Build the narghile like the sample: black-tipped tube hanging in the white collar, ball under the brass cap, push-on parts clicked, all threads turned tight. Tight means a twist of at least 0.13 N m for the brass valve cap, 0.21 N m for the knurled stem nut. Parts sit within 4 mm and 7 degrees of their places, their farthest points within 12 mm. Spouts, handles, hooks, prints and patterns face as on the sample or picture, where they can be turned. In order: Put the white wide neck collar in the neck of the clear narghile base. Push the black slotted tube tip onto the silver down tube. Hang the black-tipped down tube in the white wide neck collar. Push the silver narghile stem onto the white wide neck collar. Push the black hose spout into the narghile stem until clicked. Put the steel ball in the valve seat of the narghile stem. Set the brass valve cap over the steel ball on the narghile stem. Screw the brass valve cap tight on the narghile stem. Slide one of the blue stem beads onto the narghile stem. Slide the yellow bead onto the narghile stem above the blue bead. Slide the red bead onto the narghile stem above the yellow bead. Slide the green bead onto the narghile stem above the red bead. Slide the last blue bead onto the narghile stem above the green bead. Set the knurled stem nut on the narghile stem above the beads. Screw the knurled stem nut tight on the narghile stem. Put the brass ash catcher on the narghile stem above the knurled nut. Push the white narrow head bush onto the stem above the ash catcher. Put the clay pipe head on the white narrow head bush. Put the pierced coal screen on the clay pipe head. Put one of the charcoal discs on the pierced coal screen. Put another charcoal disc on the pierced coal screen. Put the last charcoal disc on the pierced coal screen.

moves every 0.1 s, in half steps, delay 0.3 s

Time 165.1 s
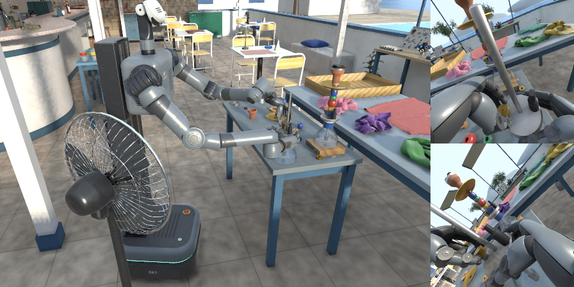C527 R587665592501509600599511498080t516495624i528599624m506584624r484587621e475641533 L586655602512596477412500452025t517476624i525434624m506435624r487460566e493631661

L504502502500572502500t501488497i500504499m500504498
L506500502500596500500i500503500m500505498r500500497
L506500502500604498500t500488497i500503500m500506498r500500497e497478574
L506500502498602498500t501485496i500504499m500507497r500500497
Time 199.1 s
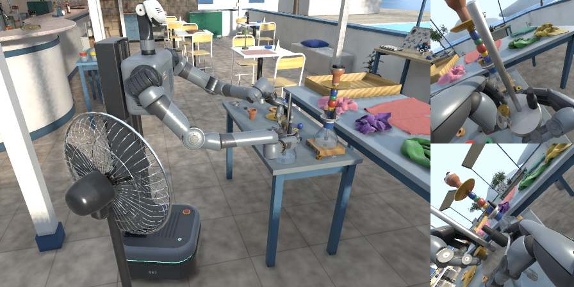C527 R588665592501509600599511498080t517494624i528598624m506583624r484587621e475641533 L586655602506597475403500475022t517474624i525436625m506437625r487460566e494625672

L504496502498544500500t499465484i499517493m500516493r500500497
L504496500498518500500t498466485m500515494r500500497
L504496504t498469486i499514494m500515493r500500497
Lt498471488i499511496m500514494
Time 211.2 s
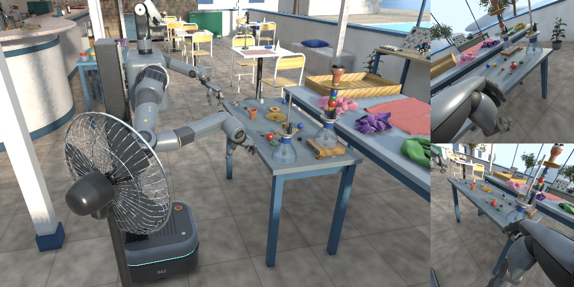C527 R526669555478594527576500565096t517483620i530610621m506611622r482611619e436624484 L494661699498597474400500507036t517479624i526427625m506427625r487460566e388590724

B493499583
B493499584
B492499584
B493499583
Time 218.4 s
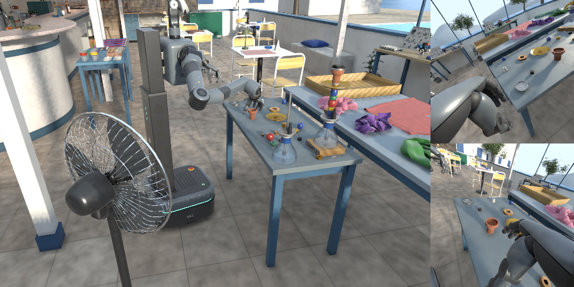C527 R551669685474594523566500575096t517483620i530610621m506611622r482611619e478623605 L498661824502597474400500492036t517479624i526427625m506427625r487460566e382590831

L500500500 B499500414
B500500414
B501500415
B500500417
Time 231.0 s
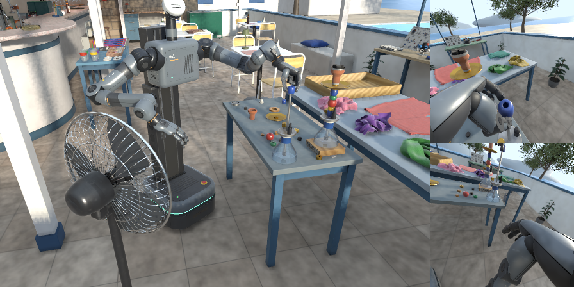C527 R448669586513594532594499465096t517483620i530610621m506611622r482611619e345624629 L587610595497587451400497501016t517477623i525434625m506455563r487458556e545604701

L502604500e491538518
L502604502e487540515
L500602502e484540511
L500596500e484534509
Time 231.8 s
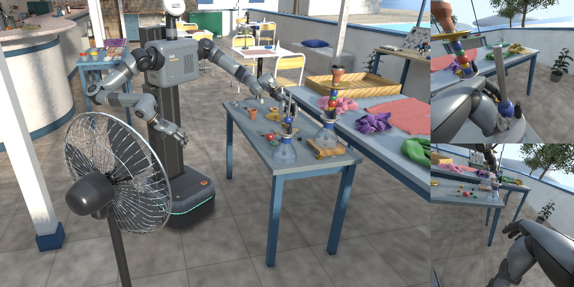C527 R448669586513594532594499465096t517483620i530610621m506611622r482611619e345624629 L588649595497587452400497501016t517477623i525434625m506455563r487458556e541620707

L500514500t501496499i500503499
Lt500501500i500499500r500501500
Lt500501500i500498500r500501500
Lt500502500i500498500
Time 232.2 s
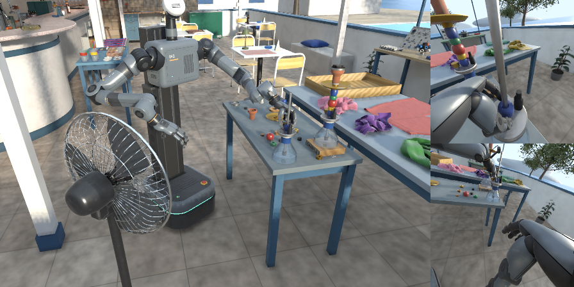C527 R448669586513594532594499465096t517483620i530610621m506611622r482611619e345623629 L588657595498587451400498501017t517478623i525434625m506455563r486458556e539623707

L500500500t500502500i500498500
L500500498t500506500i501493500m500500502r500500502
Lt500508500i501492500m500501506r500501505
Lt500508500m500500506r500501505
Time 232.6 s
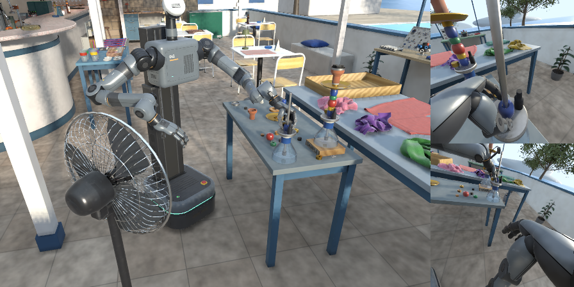C527 R448669586513594532594499465096t517483620i530610621m506611622r482611619e345623629 L588658595497587451400497501019t517479623i525432625m506455563r487458556e539623707

Lt499506500m500500506r500501506
L498498502m500500506r500500506
L499488516
L501478532500498500500t500502500i500496500m500501504r500500503
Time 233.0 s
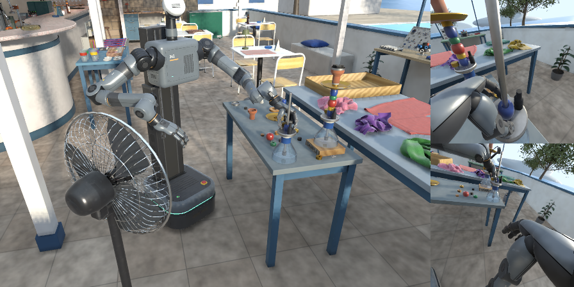C527 R448669586513594532594500465096t517483620i530610621m506611622r482611619e345624629 L588658595497587451400497501030t517487623i526424625m506456569r487459561e538623707

L505476558500494500500t500503500i500493500
L508482582500488500500t500501500
L514506595500480500500
L520532597500474500500e499522572
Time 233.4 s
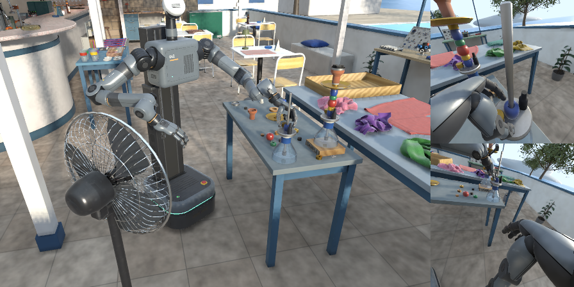C527 R448669586513594532594500465096t517483620i530610621m506611622r482611619e345623629 L588655600498587451400497500034t517490623i526422625m506456574r487460566e540623710

L524548595500472500500e495520568
L526552595502472498500e489520563
L528552593502472498500e487518557
L532552591500472500500e486516551
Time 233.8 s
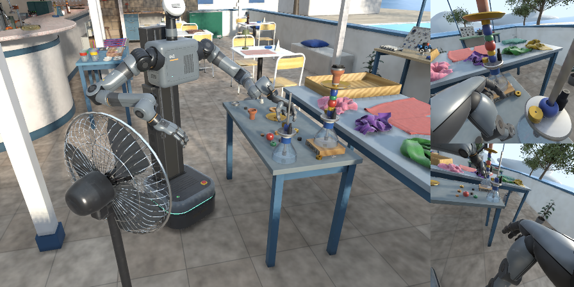C527 R448669586513594532594499465096t517483620i530610621m506611622r482611619e345624629 L592658620506587451401498484037t517491623i527417625m506457575r487460567e541628726

L536550590500472500500e486514547
L536548590500472498500e486510543
L540544590500472498500e488506541
L542540592500474500500
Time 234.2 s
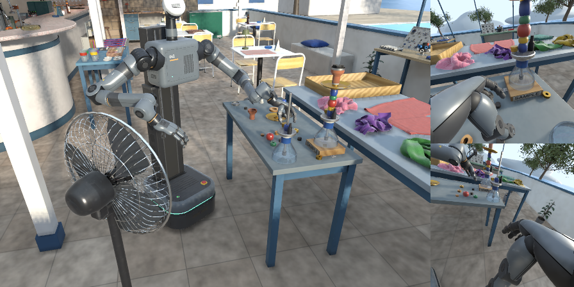C527 R448669586513594532594499465096t517483620i530610621m506611622r482611619e345624629 L599669641517587454407498463037t517491623i527417625m506457575r487460567e538632739

L544538592502474500500
L544536590502474498500
L540532578500476498500e493498522
L535528564500480498500
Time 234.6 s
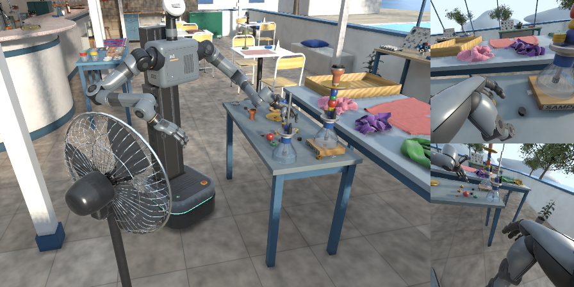C527 R448669586513594532594500465096t517483620i530610621m506611622r482611619e345624629 L608679661527587458417499445037t517491623i527417625m506457575r487460567e535633748

L526524543500486500500
L515522523500492500500
L506512506
hold
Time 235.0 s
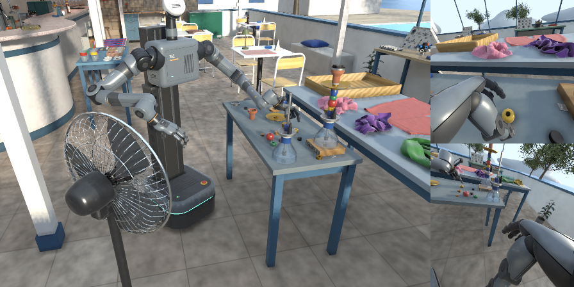C527 R448669586513594532594500465096t517483620i530610621m506611622r482611619e345623629 L617686677534587463427500432037t517491623i527417625m506457575r487460567e534634753

L500498498
L500498502
hold
hold
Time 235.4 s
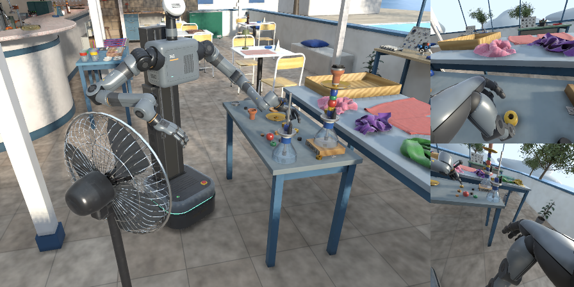C527 R448669586513594532594500465096t517483620i530610621m506611622r482611619e345623629 L619688679535586464428500430037t517491623i527417625m506457575r487460567e533634753

hold
L506514494t500498500i500501500
L510530490t501494500i500505500m500500499r500500499
L508536490t500497500i500503500m500499500r500500501
L506532494500498500500r500500501
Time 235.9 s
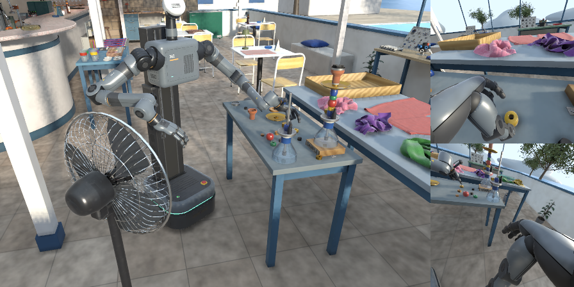C527 R448669586513594532594500465096t517483620i530610621m506611622r482611619e345623629 L619688679535586464428500430037t517491623i527417625m506457575r487460567e533634753

L502528498t500495500i500505500m500500499r500500499
L500524500t500497500i500504500m500501500r500500499
Lt500501500i500501500
L500504500t500496500i500505500
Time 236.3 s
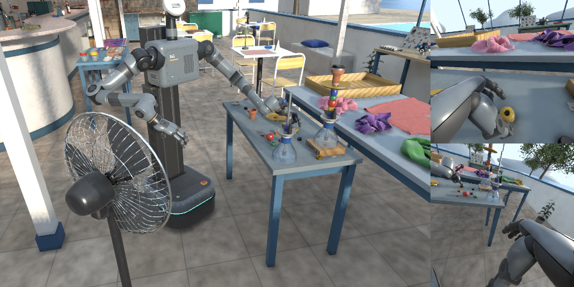C527 R448669586513594532594500465096t517483620i530610621m506611622r482611619e345623629 L620695677535587464429500430032t517487623i527420625m506456575r487460567e533636748

Lt500499500i500501500r500500501
Lt500496500i500503500m500499500
Lt500499500i500502500
Lt500496500i500504500
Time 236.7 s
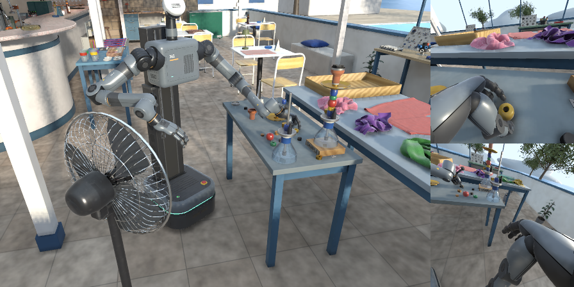C527 R448669586513594532594500465096t517483620i530610621m506611622r482611619e345623629 L620698677535587464429500430028t517485623i526423625m506457575r487460566e532637747

Li500504500
Lt500496500i500504500
Lt500496500i500504500
Li500504500
Lt500501500i500500501
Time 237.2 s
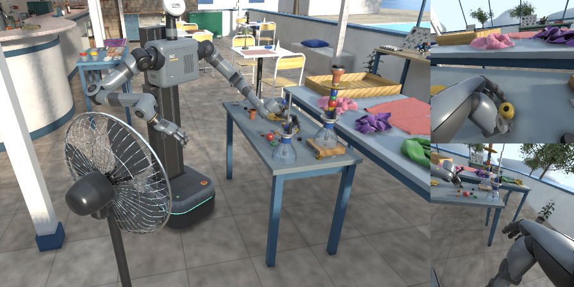C527 R448669586513594532594500465096t517483620i530610621m506611622r482611619e345623629 L620698677535587464429500430021t517480623i526429625m506456575r487460567e532637747

Lt500496500i500504499r500500499
Lt500491498i499509497m500500497r500500497
Lt501487498i499513496
L500496500i499511497m500500497r500500497
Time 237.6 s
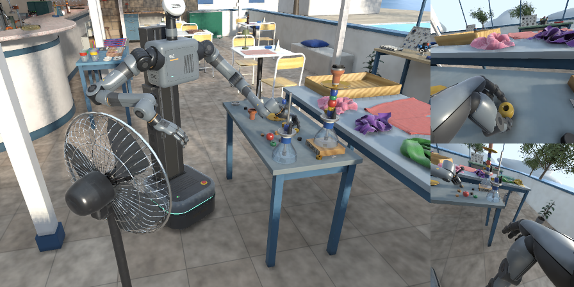C527 R448669586513594532594500465096t517483620i530610621m506611622r482611619e345623629 L620698677535587464429500430018t517478623i525431625m506456575r487460567e532637747

L500482500t502487497i499512497m500500497r500500497
L498462496500502500500m500500497r500500497e511486516
L491438482500512500500m500500497r500500497
L484420465500522500500m500500497r500500497
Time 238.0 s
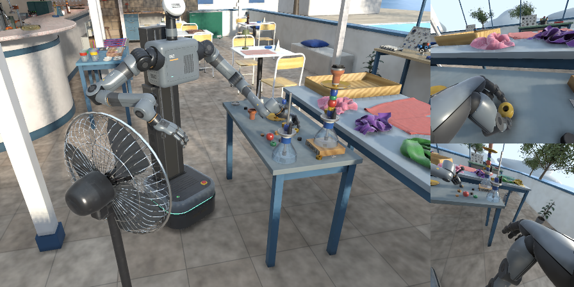C527 R448669586513594532594500465096t517483620i530610621m506611622r482611619e345623629 L620698677535587464429500430016t516477623i525433624m506456572r487460564e532637747

L476416449500526500500
L473416439500528500500t503488498m500500497r500499497e518476503
L473416431500528500500e522474495
L473418429500528500500m500500497e523476487
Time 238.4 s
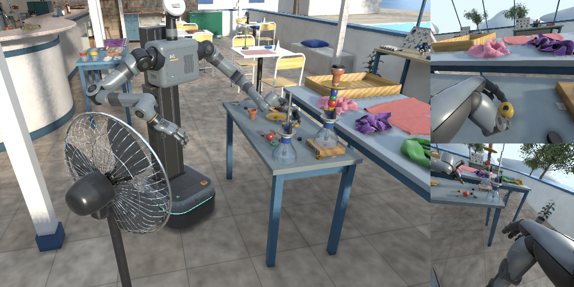C527 R448669586513594532594500465096t517483620i530610621m506611622r482611619e345624629 L619685673532586461423500436015t515476623i525433625m506456568r487460560e534634751

L473420429500528500500r500499499
L475418431500528500500
L475416433500528502500
L475418431500528502500
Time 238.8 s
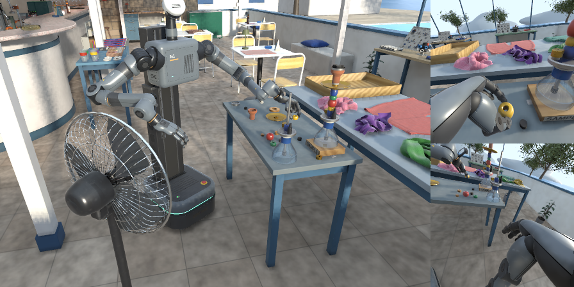C527 R448669586513594532594500465096t517483620i530610621m506611622r482611619e345624629 L612667658524586456412500453015t516476623i525433625m506456565r487459558e539628750

L475418431500528500500e524470465
L475418431500528500500e524466463
L477416431498528500500e520468457
L477416431498528500500t504488497m500499499r500499499e518468453
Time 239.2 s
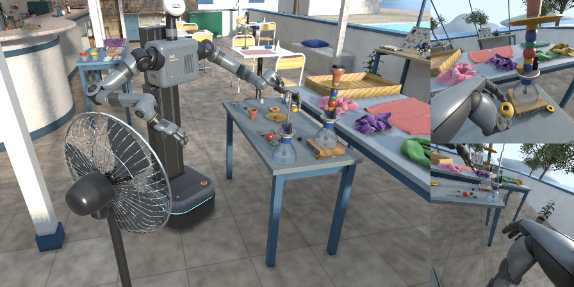C527 R448669586513594532594500465096t517483620i530610621m506611622r482611619e345624629 L607651645514587452404500471015t516476623i525433625m506456564r487458557e543624744

L477416433500528500500e518464449
L477416433500526500500e516462447
L477414433498526500500
L477418435498526500500
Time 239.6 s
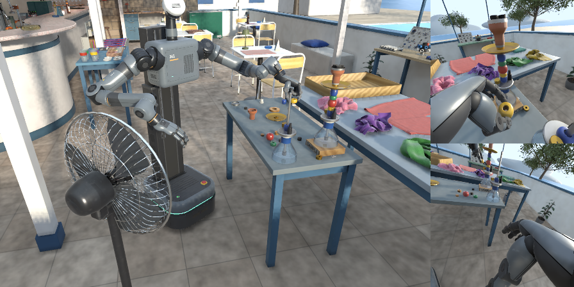C527 R448669586513594532594500465096t517483620i530610621m506611622r482611619e345623629 L600631628503587450400500494015t516476623i525433625m506455564r486458557e548617735

L479426439500524500500
L482440447500520500500
L486464459498514500500
L491484470498510500500
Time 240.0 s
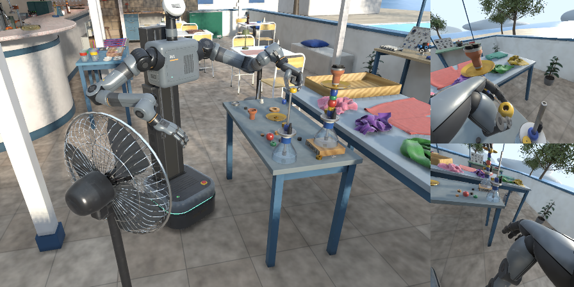C527 R448669586513594532594500465096t517483620i530610621m506611622r482611619e345624629 L595614615494587450401500512016t517476623i525433625m506455563r486457556e551608722

L497496486
hold
hold
hold
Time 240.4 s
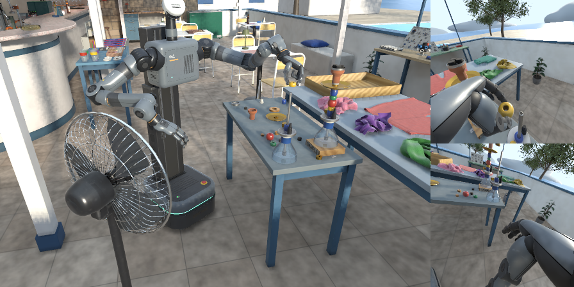C527 R448669586513594532594500465096t517483620i530610621m506611622r482611619e345624629 L591603604487587452404500527016t517476623i525433625m506455563r486457556e550602713

hold
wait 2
L493502484502500502500
L489506468504500504500
L486512461504500504500
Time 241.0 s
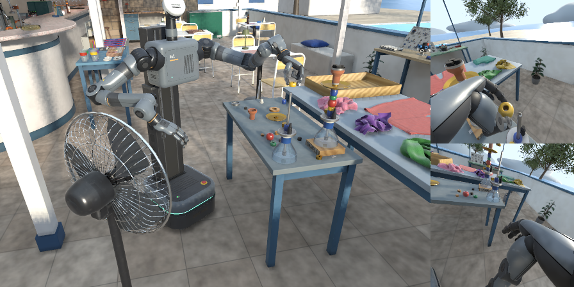C527 R448669586513594532594500465096t517483620i530610621m506611622r482611619e345624629 L591604603486586452404500527016t517476623i525433625m506455563r486457556e550602713

L486518465502500504500
L493526480
L500530496
L502544504
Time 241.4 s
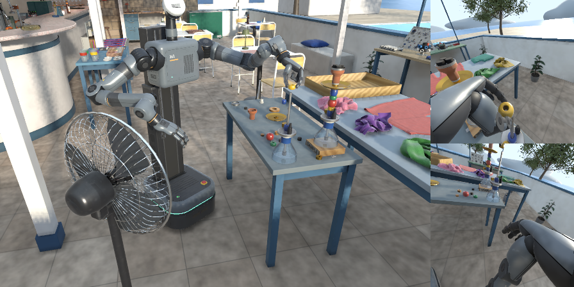C527 R448669586513594532594500465096t517483620i530610621m506611622r482611619e345624629 L588606597484587454404497527016t517476623i525433625m506455563r486457556e549601707

L500562502e499524516
L500586500
L500600500
L500606502
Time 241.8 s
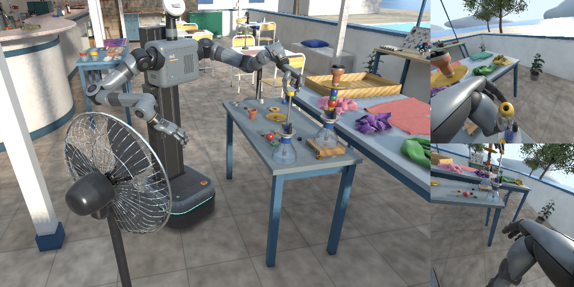C527 R448669586513594532594499465096t517483620i530610621m506611622r482611619e345624629 L588614595484587454404496527016t517477623i525433625m506455563r486457556e547604706

L500600502
L500584500
L500564500
L500544502e496510504
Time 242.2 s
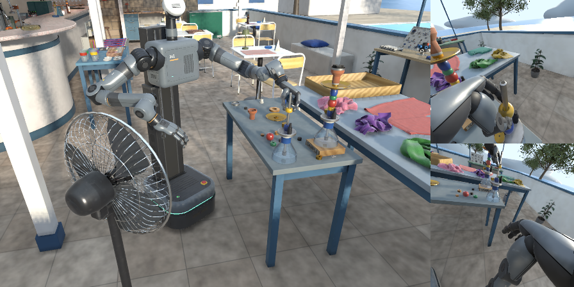C527 R448669586513594532594500465096t517483620i530610621m506611622r482611619e345624629 L588636595483587454404496527016t517477623i525433625m506455563r486457556e545613710

L500528502t502490498i499509497
L500512502t501497499i500503499
Lt500501500i500499500
L500500500t500501500i500499500
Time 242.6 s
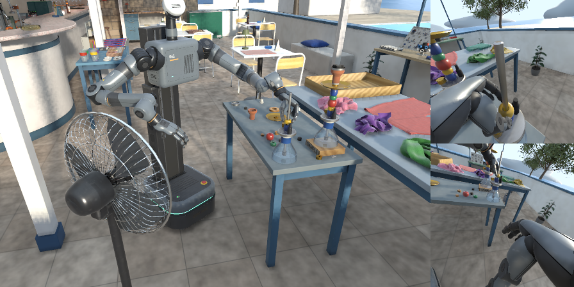C527 R448669586513594532594500465096t517483620i530610621m506611622r482611619e345623629 L588649595484587454404496527016t517477623i525433625m506455563r486457556e543618711

Lt500502500i500498500
Lt500502500i500498500
Lt500506500i501493500m500501502r500501502
Lm500501505r500501505
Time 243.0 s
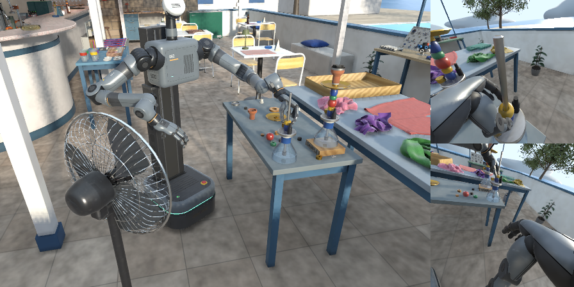C527 R448669586513594532594500465096t517483620i530610621m506611622r482611619e345623629 L588649595484587454404496527019t517479623i526431625m506455563r486457556e543618711

L500500500500498500500t500503500m500500506r500501506
Li500498500m500500506r500501505
L498500498500500500500i500499500m500500506r500501505
L500498500m500500505r500501504
L503490512m500501504r500501504
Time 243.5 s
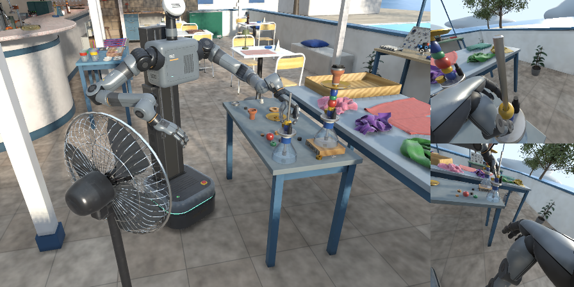C527 R448669586513594532594500465096t517483620i530610621m506611622r482611619e345623629 L588649595484587454404496526027t517484623i526425625m506456567r487458560e543618711

L507480528t500503500i500497500
L510474550500494500500t500509500i501492500
L511478568500488500500t500511500i501489500
L502504580500480500500
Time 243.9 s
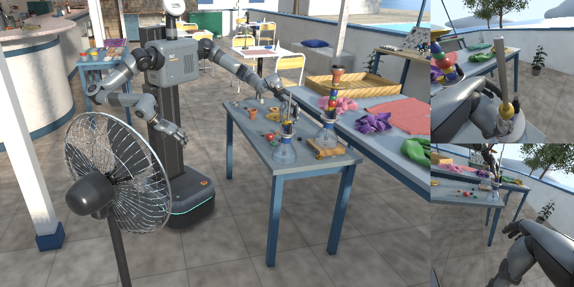C527 R448669586513594532594500465096t517483620i530610621m506611622r482611619e345623629 L588649596484587454404496526027t517484623i526424625m506456574r487459566e543618712

L492534584500472500500
L484554583500468500500e485536567
L480560579500466500500e481534561
L475564575502466500500
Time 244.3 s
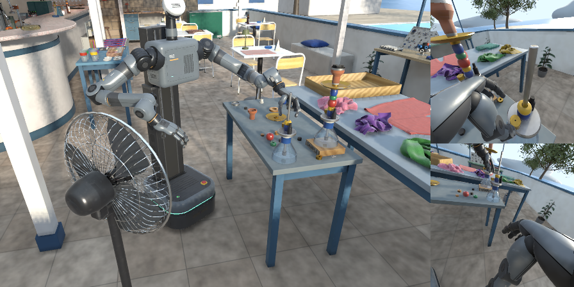C527 R448669586513594532594500465096t517483620i530610621m506611622r482611619e345623629 L590646610488587452402496517041t517493623i527414625m506457575r487460567e545621724

L471566573502468500500
L467566572500468500500
L467564572500468498500
L467562574500468498500e466528544
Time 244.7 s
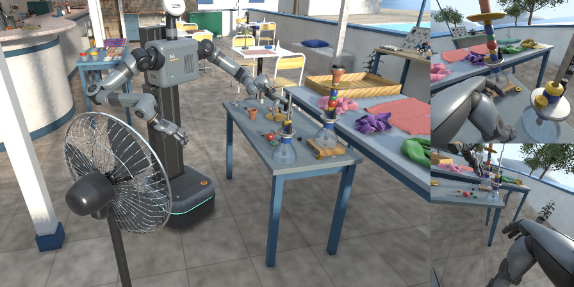C527 R448669586513594532594500465096t517483620i530610621m506611622r482611619e345623629 L586658627501587451400497492044t517495623i527413625m506457575r487460567e541629738

L467558572502468498500e468524540
L473552561502472498500e469522529
L478546547500478498500e475518521
L489536529502486498500
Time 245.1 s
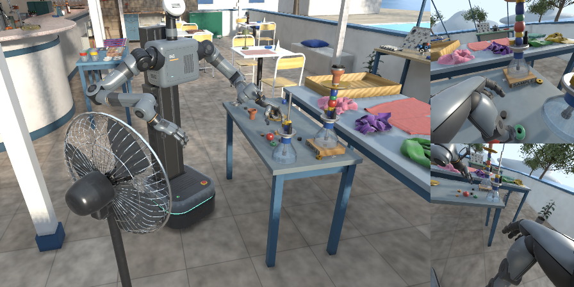C527 R448669586513594532594500465096t517483620i530610621m506611622r482611619e345623629 L580672643514587452405498468044t517495623i527413625m506457575r487460567e533636748

L497526512502490498500
L498514502
hold
L500500500
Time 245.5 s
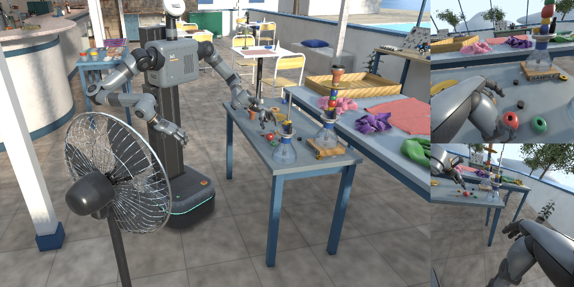C527 R448669586513594532594499465096t517483620i530610621m506611622r482611619e345624629 L576681654523587456412500453044t517495623i527413625m506457575r487460567e527640753

hold
hold
L504514494t500498500i500502500
L507528488t500493500i499506500m500500499r500500499
L507534488t500497500i500503500m500499500r500500499
